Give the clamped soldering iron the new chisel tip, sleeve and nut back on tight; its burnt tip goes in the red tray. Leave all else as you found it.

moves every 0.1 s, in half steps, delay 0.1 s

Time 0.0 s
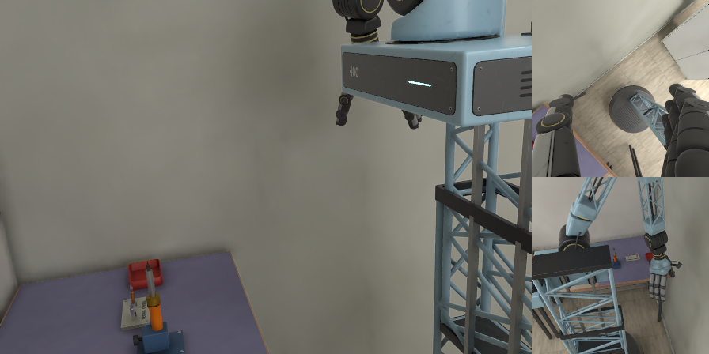C517 R561560549519596521587494452152t500408676i530590678m500590678r470590678e547381510

hold
Ri500503499r500503499
Ri500513494r500513494
Ri500520490r500520490
Ri500528482r500528482
Ri500522485r500522485
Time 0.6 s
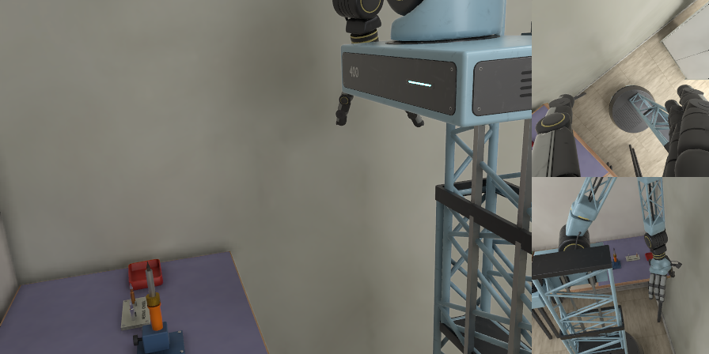C517 R561560549519596521587494452152t500408676i530605671m500590678r470605671e547381510

Ri500515489r500515489
Ri500507494r500507494
hold
hold
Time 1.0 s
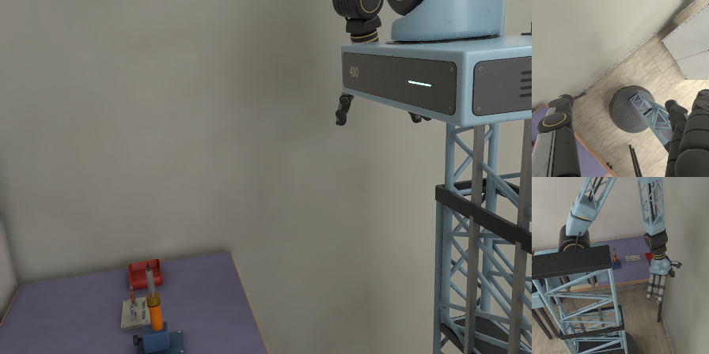C517 R561560549519596521587494452152t500407676i530623659m500590678r470623659e547381510

R494498499502506501500t500504500m500497500
R486496496501514503500t500507500m500493500
R475492492502526504500t500510500m500490500
R464488490505536508500t500511500m500490500e475492479
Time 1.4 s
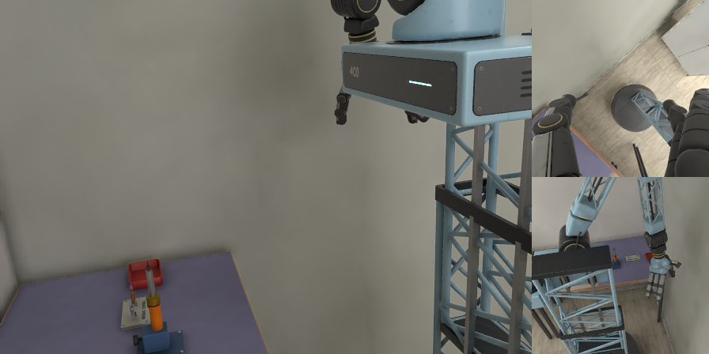C517 R560560549519596520584495446149t500413676i530621660m500585679r470621660e546380509

R458486489507544509500t500510499m500490499e492490479
R454482487507552509500t500508499m500490499e499488478
R445480486507556509500t500506499m500489499
R437480484507562511500t500506500m500489500
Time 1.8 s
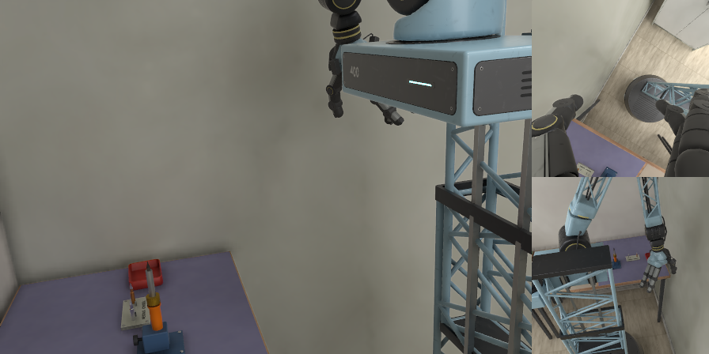C517 R551556546520596519561503421124t500424676i530621660m500571678r470621660e543378504

R431478480509572512500t500507500m500489500
R426476480511580513500t500508500m500489500
R421474477512584512500t500508500m500489500
R420476474510586511500t500509500m500489500
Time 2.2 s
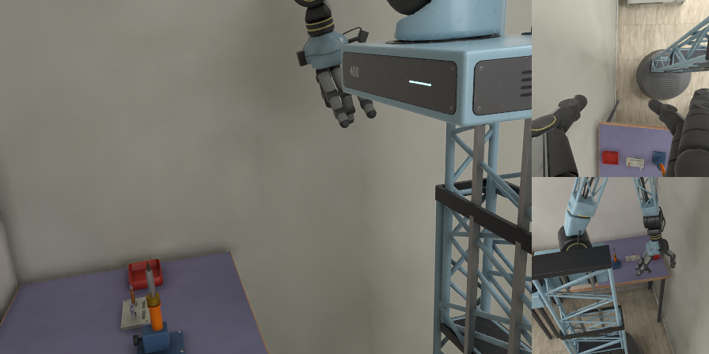C517 R536551542521597515512513402103t500431676i530621660m500558678r470621660e540376498

R421474472511586509500t500509500m500488500
R427476471513584510500t500509500m500488500
R425476470514584508500t500509500m500488500
R426476468512586507500t500509500m500488500
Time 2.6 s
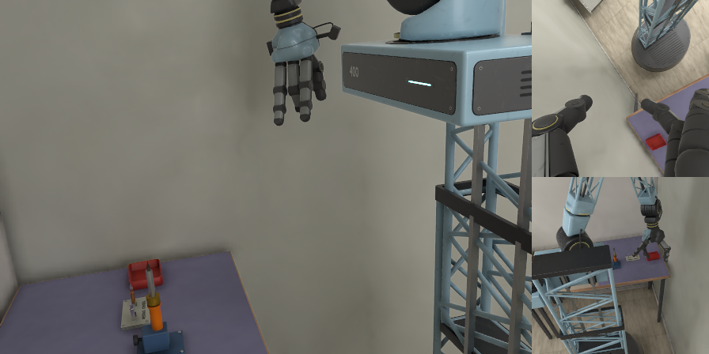C517 R520546537522597511451521415080t500441676i530621660m500544678r470621660e534374491

R426476468513586505500t500509500m500488500
R430478466514586504500t500509500m500490500
R429478463514584504500t500510500m500496500
R430478461514586504500t500511500m500497500e476500474
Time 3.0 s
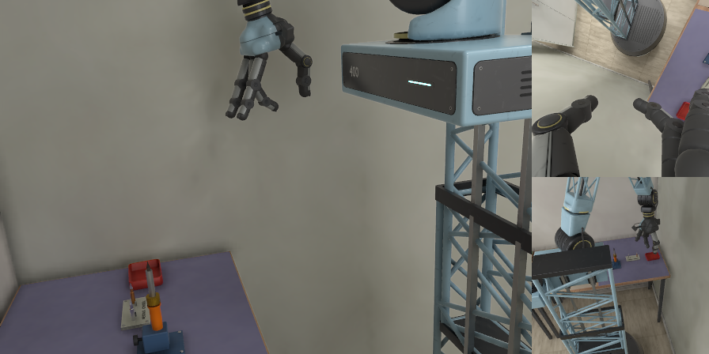C517 R505541530525597506411525462058t500450676i530621660m500531678r470621660e527373484

R433478460515586502500t500512500e478500475
R434480459515586502500t500512500
R433480456516586500500t500502500m500497500
R435480457516584500500t500509498i500501499m500485496r500501499
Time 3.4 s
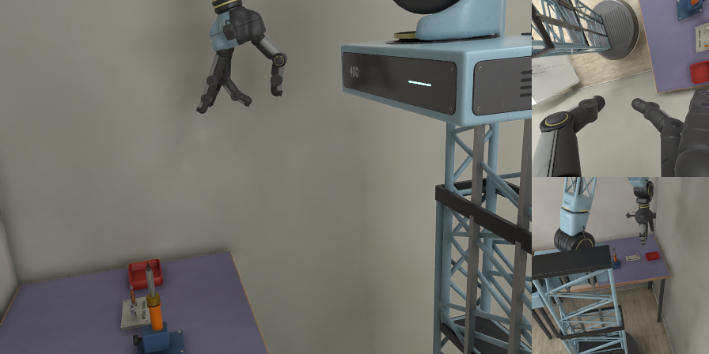C517 R491537521525597502406524524043t500463676i530621660m500530678r470621660e522373478

R443482459517582503500t500502500i500504496m500500501r500504496
R449486461519582507500t500503499i500504496m500501500r500504496
R453486461519582507500t500502500m500508502
R453484458518582508500i500503497r500503497
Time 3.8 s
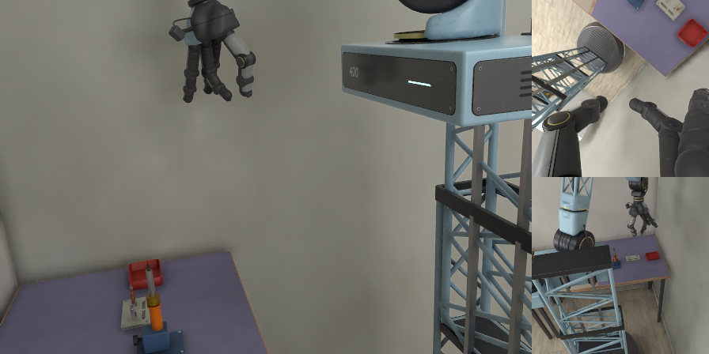C517 R479533513524597500436515576037t500466675i530620661m500526677r470620661e517373471

R453486458517582507500
R455486457517582507500i500503497r500503497
R455486457515582506500i500503497r500503497
R455486455515582506500i500503497r500503497
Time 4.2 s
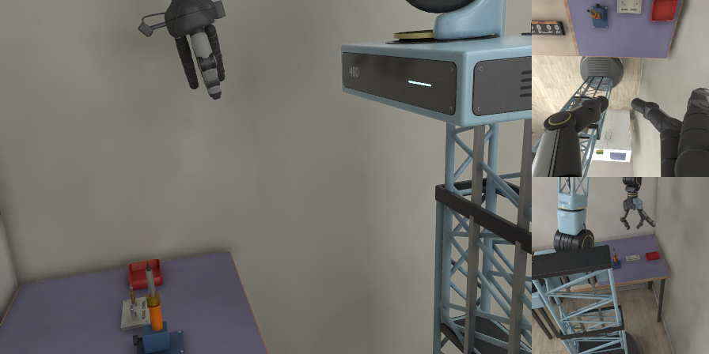C517 R469530504519598500490502599038t500468675i530618662m500529678r470618662e516372463

R456488456514580508500i500506494r500506494
R456488456512580507500
R459488455510580506500
R460488453510580506500
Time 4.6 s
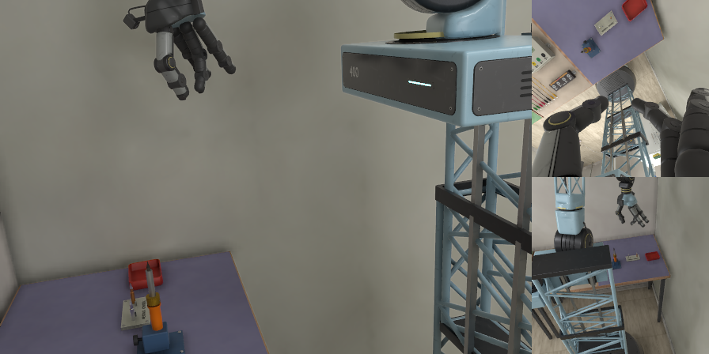C517 R460528495514599500546494588038t500468675i530618663m500529678r470618663e515372455

R459490452509578508500e503498472
R460490451508578507500
R463490453508580507500
R462490450506580506500
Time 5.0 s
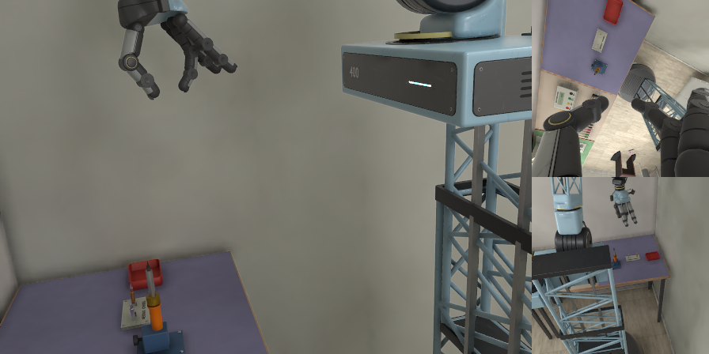C517 R451525485509600500587492549038t500468675i530619662m500529678r470619662e514372449

R463490448505580508500
R463490448505580508500
R464490451503578506500
R472494460501560505500
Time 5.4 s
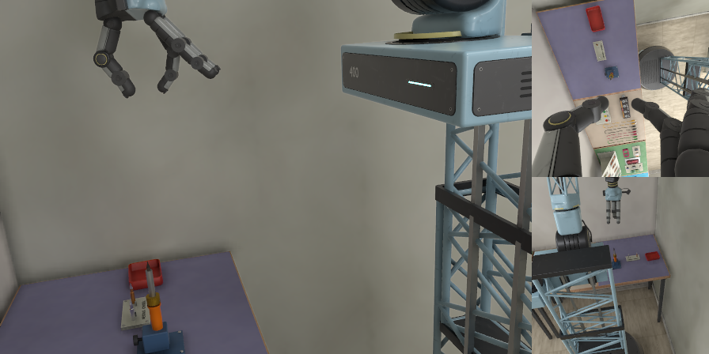C517 R443523475504600500600496493038t500468675i530619662m500529678r470619662e514372441

R485498475501536503500
R492498486501522503500e496504472
R493498489499518502500e490508454
R490498485499518502500e486514441
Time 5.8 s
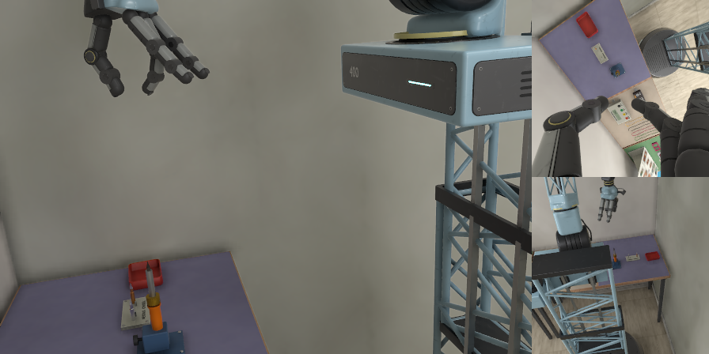C517 R440522470502600500594498466038t500468675i530619662m500529678r470619662e514373435

R490500485502520501500e487516436
R492498486502520501500e486518434
R492498486499520502500e486522429
R491498488499518502500e488524435
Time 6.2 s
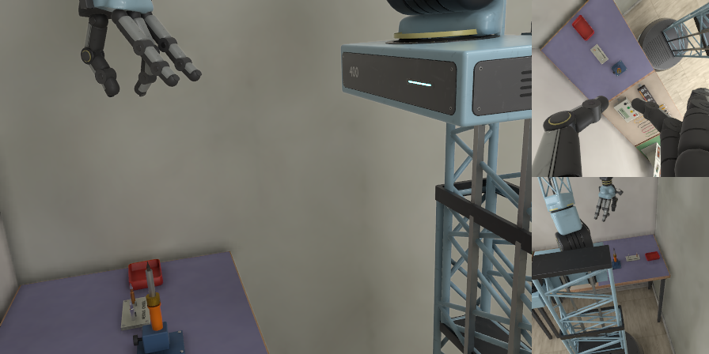C517 R438522467501600500588499453038t500468675i530619662m500529678r470619662e511376422

R495500492e491516460
Re496504486
R501500503500500500500
hold
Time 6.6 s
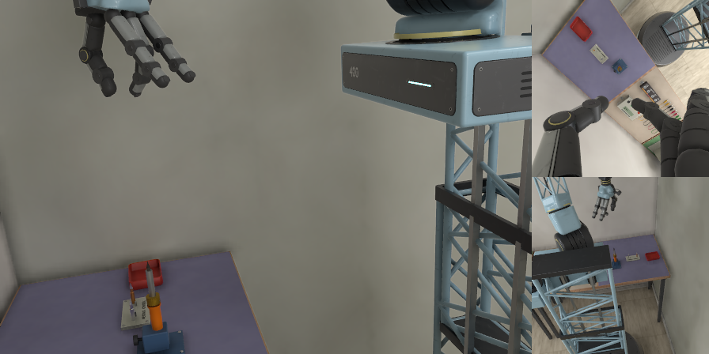C517 R437522465500600500585500447038t500468675i530619662m500529678r470619662e509379414

hold
R501506498
R500514500e502514501
R500524500e504526500
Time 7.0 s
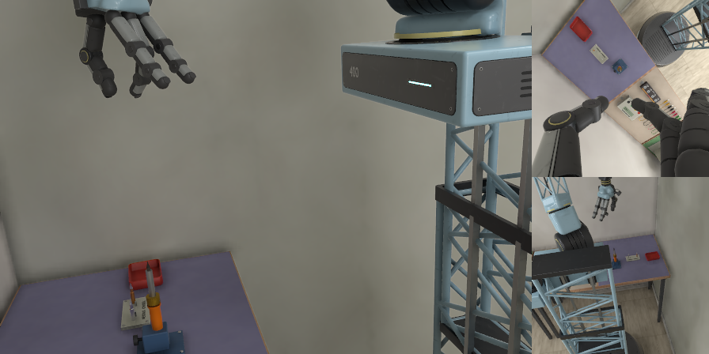C517 R437523465500600500585500447038t500468675i530619662m500529678r470619662e509379413

R500532500e504536500
R500540500e500540500
R500548500e496546500
R500556500e492548498
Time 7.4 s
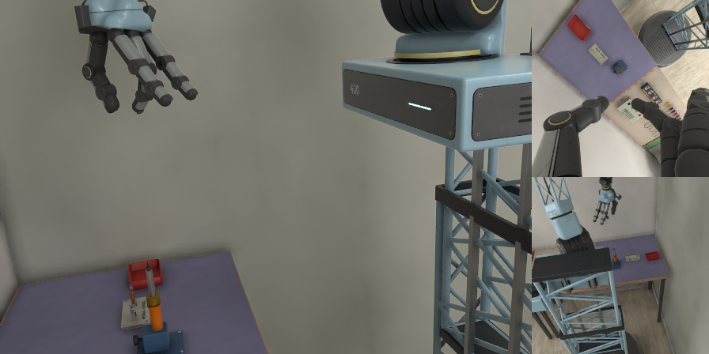C517 R437530465500600500585500447038t500468675i530619662m500529678r470619662e509386414

R500552500e496546500
R500548500e499544502
R501542503e502544501
R501544503e501544498
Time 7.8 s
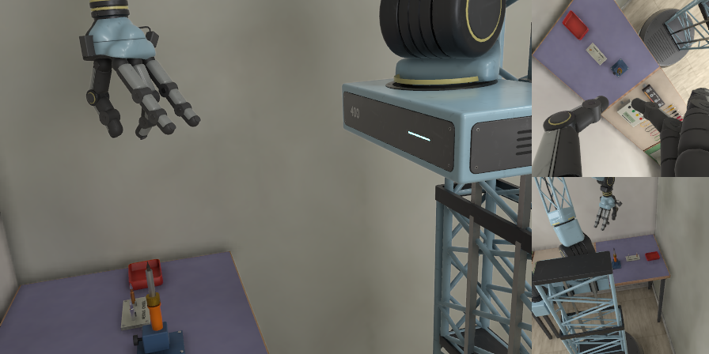C517 R437541465500600500585500447038t500468675i530619662m500529678r470619662e508395413

R500544500e501544498
R501542498e503542499
R500542500e502542501
R500542500e502542501
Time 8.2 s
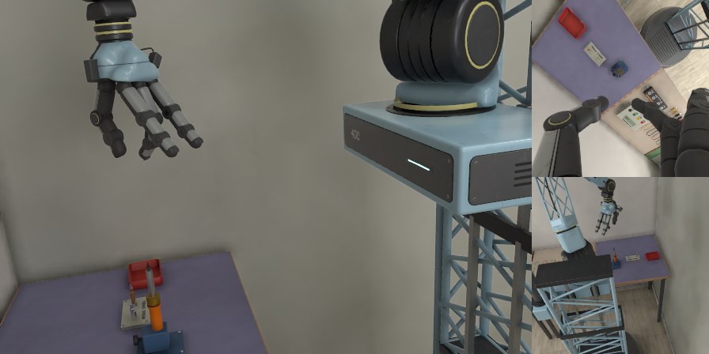C517 R437550465500600500585500447038t500468675i530619662m500529678r470619662e508405413

R500546500e500544500
R500542500e501544498
R502544501e500544500
R500542500e502542501
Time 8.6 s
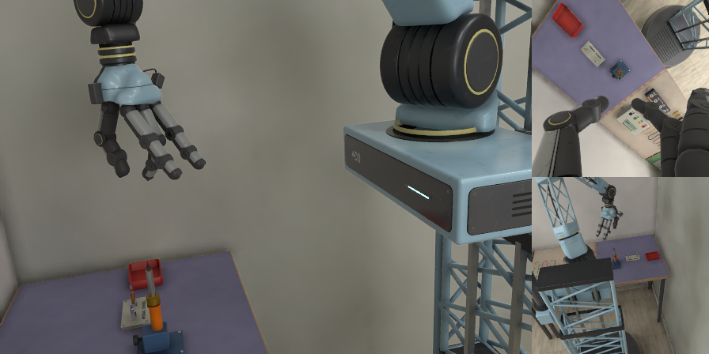C517 R437559465500600500585500447038t500468675i530619662m500529678r470619662e508414413

R500544500e500544500
R500544500e500544500
R500544500e500544500
R499542502e500544500
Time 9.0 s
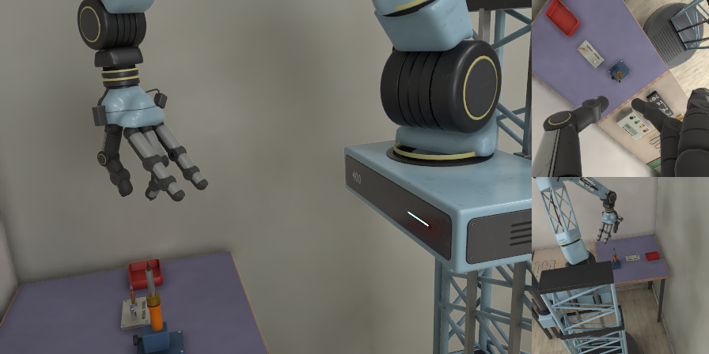C517 R437568465500600500585500447038t500468675i530619662m500529678r470619662e508423413

R499540502e503542499
R500542500e503542499
R500544500e503542499
R500546500e500544500
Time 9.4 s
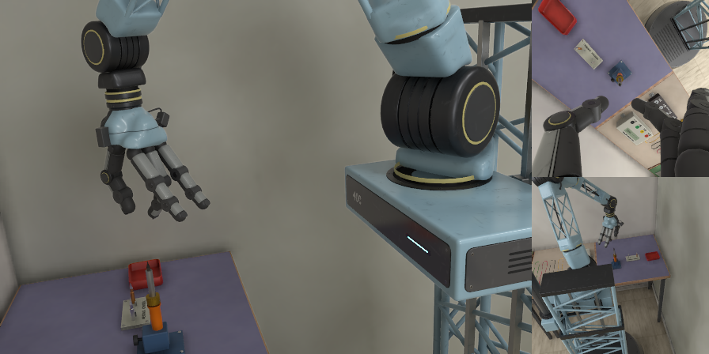C517 R437577465500600500585500448038t500468675i530619662m500529678r470619662e508432413

R500544500e500544500
R500542500e503542499
R500536500e507540500
R500528500e509536501
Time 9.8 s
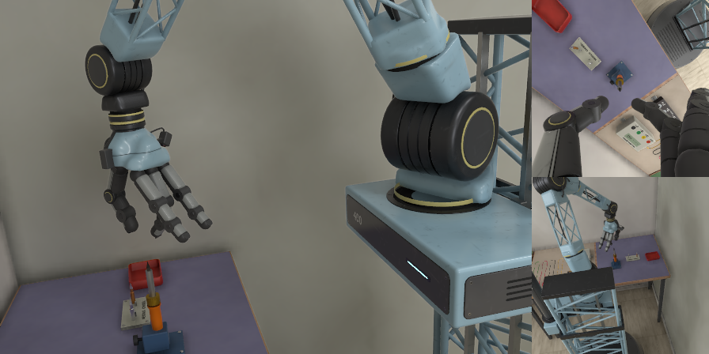C517 R437586465500600500585500447038t500468675i530619662m500529678r470619662e508441414

R500518500e507524500
Re503510499
hold
hold
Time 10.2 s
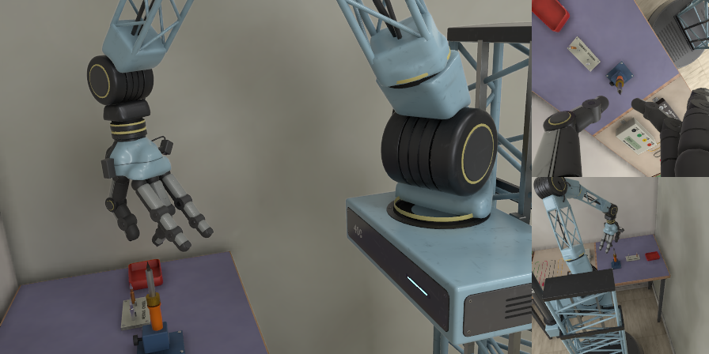C517 R437589465500600500585500448038t500468675i530619662m500529678r470619662e509446414

hold
R501514498500502500500
R499528497e477518480
R498550496500504500500e455538457
R496568495500506500500e438552447
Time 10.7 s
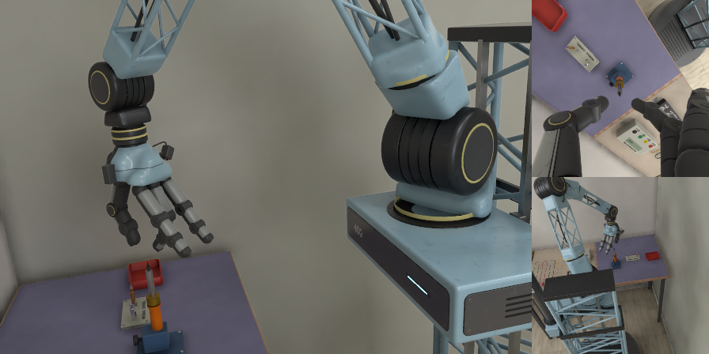C517 R437593465500600500585500447038t500468675i530619662m500529678r470619662e507448412

R498584496500508500500e434554463
R500590500500508500500
R502586501500508500500
R500576500499506502500
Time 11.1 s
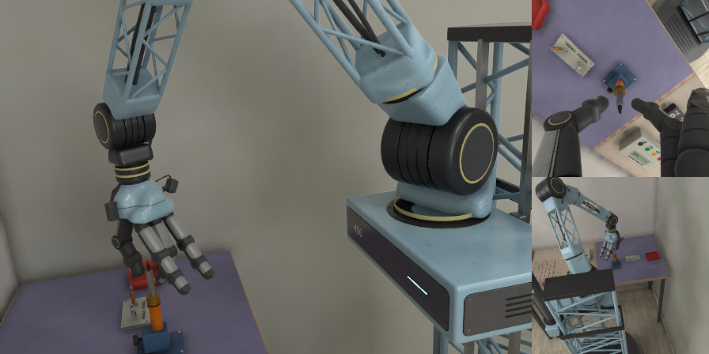C517 R436610464501600500581499442038t500468675i530619662m500529678r470619662e494459404

R500556500499504502500
R502536501500504500500
R502516501
hold
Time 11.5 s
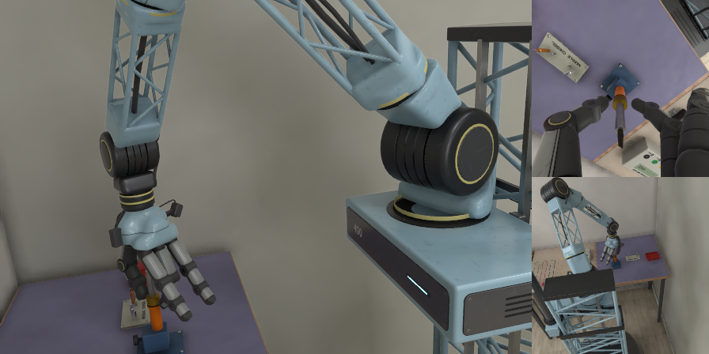C517 R436620465501600500579499439038t500468675i530619662m500529678r470619662e486465405

hold
hold
hold
hold
hold
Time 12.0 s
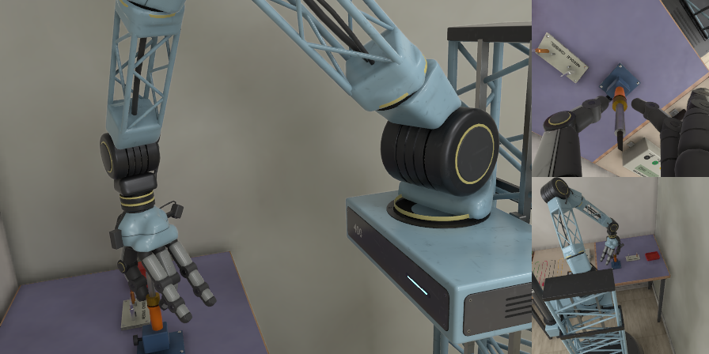C517 R436621465501600500579499439038t500468675i530619662m500529678r470619662e485465405

R498500499t500502500m500497500
R498498499500498500500t500504500m500495500
hold
Rt500504501m500495500
Rt500504501m500495500
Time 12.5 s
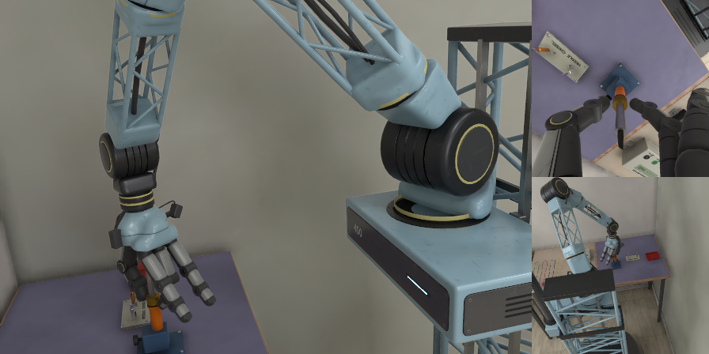C517 R436620464501600500580499440032t500471675i530619662m500526678r470619662e485465405

Rt500504500m500495500
Rt500505500m500495500
Rt500505500m500495500
R500500500499494502500t500505500m500500499
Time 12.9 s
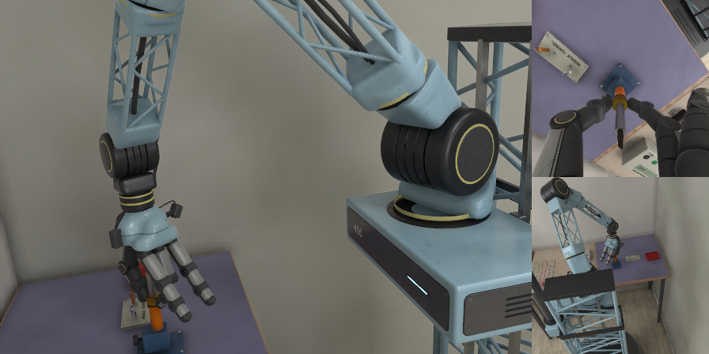C517 R436620464501600500580499440022t500475676i530619662m500521678r470619662e485465405

R500500500499484502500t500505498i500505495m500491496r500505495
R500500500500470500500t500516493i500502498m500474488r500502498
R500500500500458500500t500526487i500499501m500459478r500499501
R500498500500442500500t500528486i500495504m500457476r500495504
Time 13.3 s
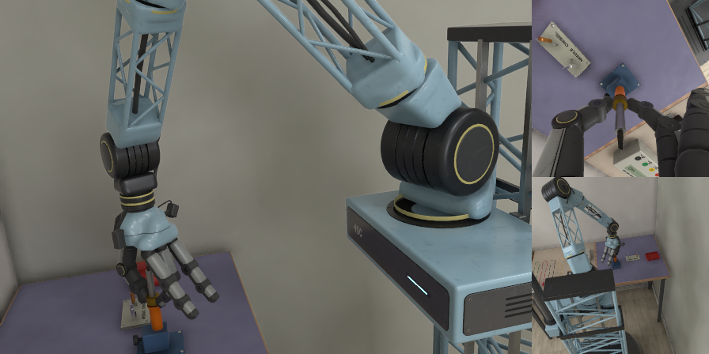C517 R436620464500600500588500453018t500478675i530618663m500519677r470618663e486464407

R500498500499428502500i500494504r500494504
R500498500499412502500i500494504r500494504
R500496500499400502500i500495504r500495504
R498496499501394503500i500493505r500493505
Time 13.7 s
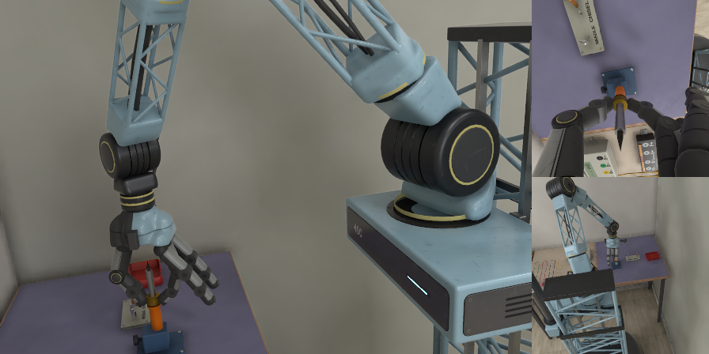C517 R436621464500600500600500506017t500478675i530611668m500519677r470611668e487460415

R498496499501394503500
R498496499499392502500i500498501r500498501
R498496499500392500500
R498496499499390502500
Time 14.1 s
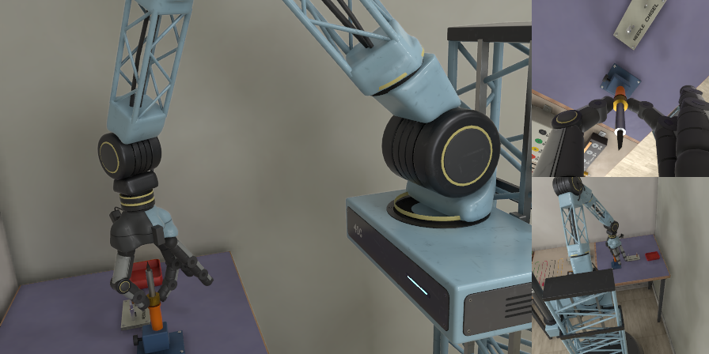C517 R436621465500600500567500574017t500478675i530605672m500519677r470605672e489456426

R498496499499388502500i500498501r500498501
R500496500497388501500
R498496499499388502500i500496502r500496502
R498494499499386502500
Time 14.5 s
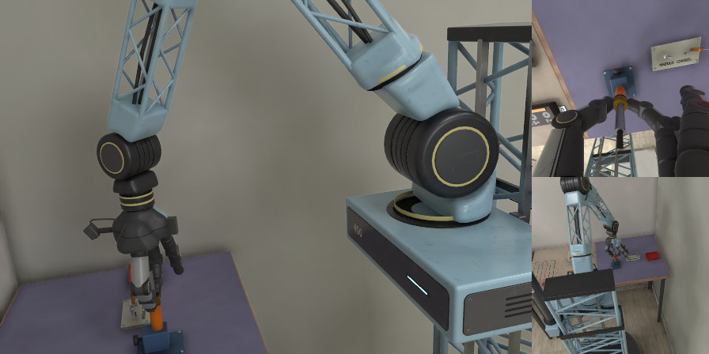C517 R436621465500600500493500600017t500478675i530604672m500519677r470604672e490453437

R500494500499384502500i500497501r500497501
R500496500498384499500i500496502r500496502
R500494500498386499500
R500494500498386499500i500496502r500495502
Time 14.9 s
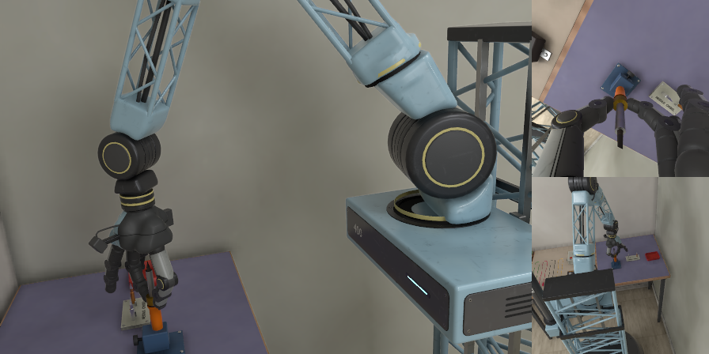C517 R436621464500600501421500561017t500478675i530600674m500519677r470600674e492451447

R500494500499384502500
R499494502500384500500
R499494502500384500500i500498501r500498501
R499494502498384499500
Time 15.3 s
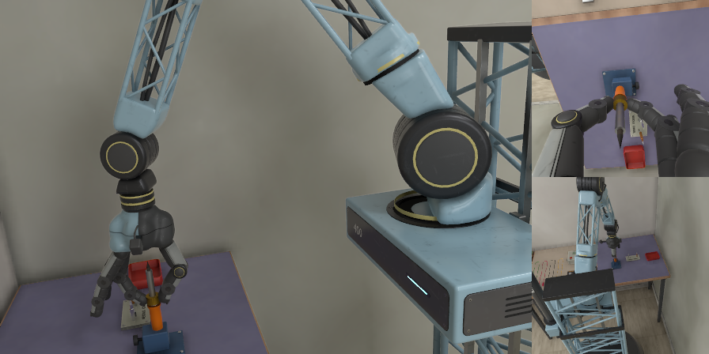C517 R436621464500600501402500483017t500478675i530597676m500518677r470596676e494451457

R499494502498384499500
R499494502500386500500
R499494502500386500500
R499494502500386500500e512508558
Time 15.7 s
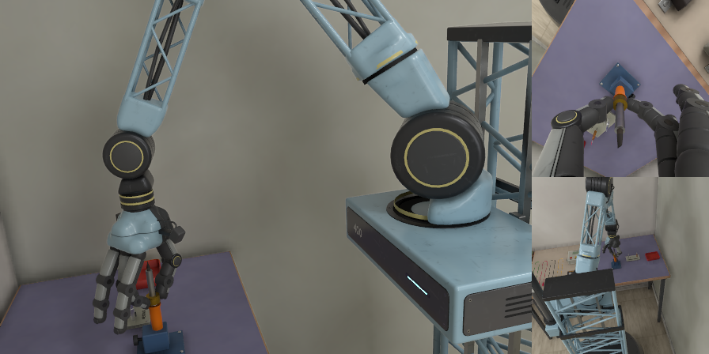C517 R436621464500600500447500415017t500478675i530596676m500518677r470594677e495452468

R498494503500388500500
R498494503502390501500
R498494503502390501500
R498492503500390500500
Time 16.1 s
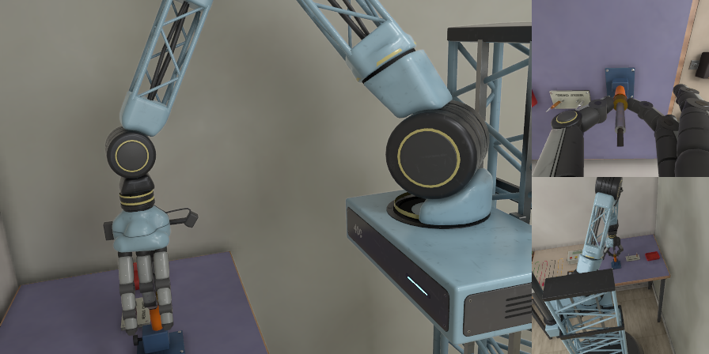C517 R436621464500600500525500403017t500478675i530596676m500519677r470594677e497454480

R498492503500392500500
R498494503502392501500
R498494503502394501500
R497492505500396500500
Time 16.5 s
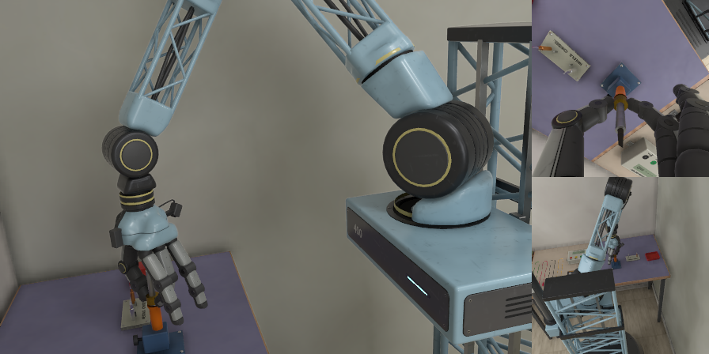C517 R437621464500600500586500450017t500479675i530596676m500519678r470594677e498457491

R495492504499396502500
R496492502501398503500e513526561
R498492503501404503500t500520491m500465483e511526555
R497494505500424500500t500507498m500487496e511526553
